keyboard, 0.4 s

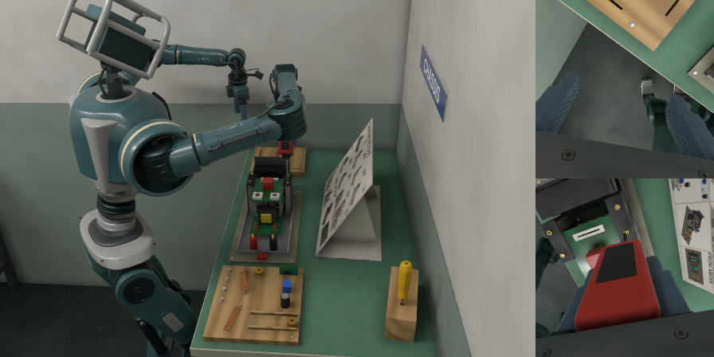R 26 732 1457, -1 100 1, 98 1 -22, 42. L -131 781 1772, 0 100 0, 29 0 -96, 84. Base. Camera 995, -2 51 86, 100 4 0

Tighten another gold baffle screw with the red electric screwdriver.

R> r24 x10
